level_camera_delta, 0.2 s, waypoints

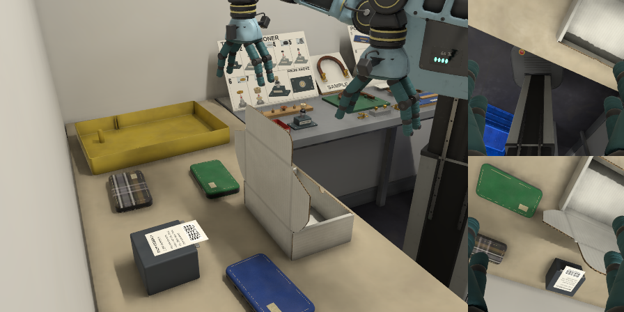R 17 274 980, 0 100 0, 75 0 -67, 112, tips 19 -66 131, 19 66 131, -19 66 131, -19 -66 131. L 259 290 718, 0 100 0, -75 0 67, 112, tips 19 66 131, 19 -66 131, -19 -66 131, -19 66 131. Base. Camera 607, -1 45 89, 100 3 0

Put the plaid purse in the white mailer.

R500500500500500500500 L500500500500500500500 B506451541
